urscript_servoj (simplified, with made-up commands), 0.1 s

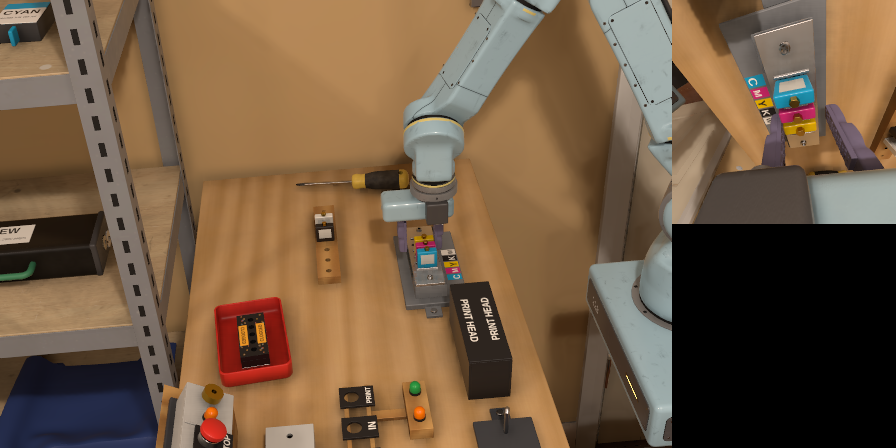R joints 31 23 22 127 -26 37 -96, 436 -87 920, 0 0 -100, 100 0 0, 42. Torso joints 496. Base. Camera 592 1047 1755, -1 -82 -57, -100 5 -7
servoj([0.5485, 0.4041, 0.3902, 2.2227, -0.4480, 0.6483, -1.6809])
rq_move(107)
set_torso([0.496])
set_base([0.000, 0.000, 0.0000])

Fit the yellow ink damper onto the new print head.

servoj([0.5606, 0.3890, 0.3982, 2.2289, -0.4410, 0.6566, -1.6942])
